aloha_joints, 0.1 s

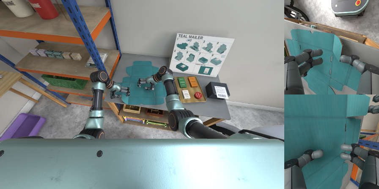R joints 28 -10 63 32 -86 -84, 564 5 31, 3 66 -75, 2 75 66, 38, tips 0 -27 127, 12 28 131, -12 28 131. L joints 12 -1 99 28 -108 -79, 469 130 60, 1 -45 -89, -2 89 -45, 39, tips 0 28 127, 12 -28 131, -12 -28 131. Torso joints 703. Base. Head 0 60. Camera 112 3 688, 50 0 -86, 0 -100 0
[0.202, -0.010, 1.729, 0.485, -1.883, -1.387, 0.31, 0.000, 0.028, 0.127, 0.012, -0.028, 0.131, -0.012, -0.028, 0.131, 0.487, -0.177, 1.100, 0.563, -1.503, -1.473, 0.30, 0.000, -0.027, 0.127, 0.012, 0.028, 0.131, -0.012, 0.028, 0.131, 0.703, 0.000, 0.000, 0.000, 0.001, 1.047]

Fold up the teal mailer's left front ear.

[0.201, -0.019, 1.704, 0.610, -1.836, -1.361, 0.29, 0.000, 0.026, 0.129, 0.012, -0.028, 0.130, -0.012, -0.028, 0.130, 0.498, -0.151, 1.010, 0.636, -1.459, -1.532, 0.42, 0.000, -0.042, 0.131, 0.012, 0.028, 0.131, -0.012, 0.028, 0.131, 0.701, 0.000, 0.000, 0.000, 0.002, 1.047]
